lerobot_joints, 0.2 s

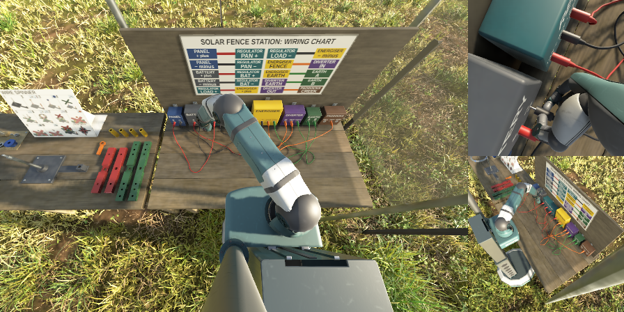R joints -35 70 73 17 142, 625 400 66, 39 71 -58, -3 -62 -78, 2, tips 19 33 107, 19 55 109, 6 45 62. Torso joints 786. Base. Head 0 64. Camera 2 174 896, 44 0 -90, 0 -100 0
{"j1.pos": -34.5, "j2.pos": 69.6, "j3.pos": 72.8, "j4.pos": 17.2, "j5.pos": 142.0, "grip.pos": 2, "thumb_x.pos": 19.0, "thumb_y.pos": 33.0, "thumb_z.pos": 107.1, "index_x.pos": 18.5, "index_y.pos": 55.0, "index_z.pos": 109.1, "middle_x.pos": 6.3, "middle_y.pos": 45.0, "middle_z.pos": 62.4, "t1.pos": 785.7, "forward.pos": 0.0, "left.pos": 0.0, "turn_left.pos": 0.0, "pan.pos": 0.1, "tilt.pos": 63.9}

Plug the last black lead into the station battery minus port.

{"j1.pos": -34.3, "j2.pos": 69.7, "j3.pos": 72.4, "j4.pos": 17.3, "j5.pos": 142.4, "grip.pos": 0, "thumb_x.pos": 20.0, "thumb_y.pos": 53.0, "thumb_z.pos": 94.1, "index_x.pos": 23.5, "index_y.pos": 32.0, "index_z.pos": 91.1, "middle_x.pos": 6.3, "middle_y.pos": 44.8, "middle_z.pos": 62.7, "t1.pos": 785.7, "forward.pos": 0.1, "left.pos": 0.0, "turn_left.pos": 0.0, "pan.pos": 0.1, "tilt.pos": 63.9}
